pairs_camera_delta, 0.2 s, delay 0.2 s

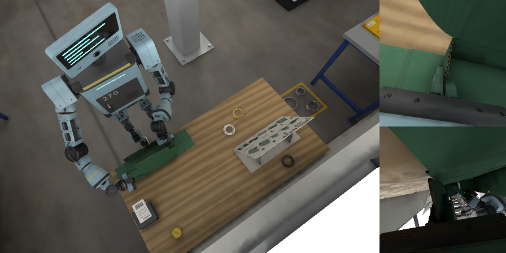R -298 311 1398, 82 -36 46, -53 -77 35, 2. L -121 160 1463, 38 78 50, -85 50 -13, 2. Base. Camera 1435, -7 -37 -93

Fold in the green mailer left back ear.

R: position x=+0 y=+0 z=+0 grip=+15 | L: position x=+2 y=+0 z=+3 rotation rx=+0.0 ry=+0.6 rz=-0.7 grip=-2
